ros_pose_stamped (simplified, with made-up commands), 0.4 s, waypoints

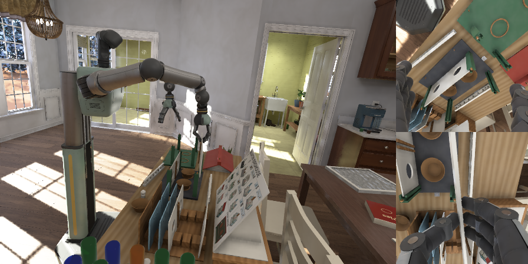R 653 -221 348, 10 -1 -100, 99 -7 10, 0, tips 0 -11 144, 23 7 147, 0 7 146, -23 7 146. L 453 133 362, 9 -13 -99, 86 51 1, 126, tips 0 76 145, 23 -74 147, 0 -74 147, -23 -74 147. Base. Camera 523 -1381 709, 8 96 -27, 99 -6 9
right_pose: {position: {x: 0.6531, y: -0.2208, z: 0.3480}, orientation: {x: 0.732, y: 0.680, z: 0.032, w: 0.035}}
right_gripper: {position: 0.0000}
right_thumb: {thumb_x: 0.0000, thumb_y: -0.0107, thumb_z: 0.1444}
right_index: {index_x: 0.0230, index_y: 0.0067, index_z: 0.1465}
right_middle: {middle_x: 0.0000, middle_y: 0.0070, middle_z: 0.1461}
right_ring: {ring_x: -0.0230, ring_y: 0.0071, ring_z: 0.1462}
left_pose: {position: {x: 0.4534, y: 0.1333, z: 0.3619}, orientation: {x: 0.493, y: 0.867, z: -0.033, w: 0.070}}
left_gripper: {position: 0.1261}
left_thumb: {thumb_x: 0.0000, thumb_y: 0.0757, thumb_z: 0.1449}
left_index: {index_x: 0.0230, index_y: -0.0737, index_z: 0.1469}
left_middle: {middle_x: 0.0000, middle_y: -0.0742, middle_z: 0.1468}
left_ring: {ring_x: -0.0230, ring_y: -0.0737, ring_z: 0.1470}
base: {forward: 0.0000, left: 0.0000, turn_left: 0.000}

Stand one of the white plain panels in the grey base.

right_pose: {position: {x: 0.6539, y: -0.2130, z: 0.3494}, orientation: {x: 0.732, y: 0.680, z: 0.029, w: 0.038}}
right_thumb: {thumb_x: 0.0000, thumb_y: 0.0140, thumb_z: 0.1301}
right_index: {index_x: 0.0230, index_y: -0.0077, index_z: 0.1400}
right_middle: {middle_x: 0.0000, middle_y: -0.0059, middle_z: 0.1402}
right_ring: {ring_x: -0.0230, ring_y: -0.0061, ring_z: 0.1401}
left_pose: {position: {x: 0.4543, y: 0.1409, z: 0.3605}, orientation: {x: 0.492, y: 0.867, z: -0.037, w: 0.072}}
left_thumb: {thumb_x: 0.0000, thumb_y: 0.0757, thumb_z: 0.1452}
left_index: {index_x: 0.0230, index_y: -0.0731, index_z: 0.1470}
left_middle: {middle_x: 0.0000, middle_y: -0.0741, middle_z: 0.1468}
left_ring: {ring_x: -0.0230, ring_y: -0.0732, ring_z: 0.1471}
base: {forward: 0.0151, left: 0.1001, turn_left: -0.108}
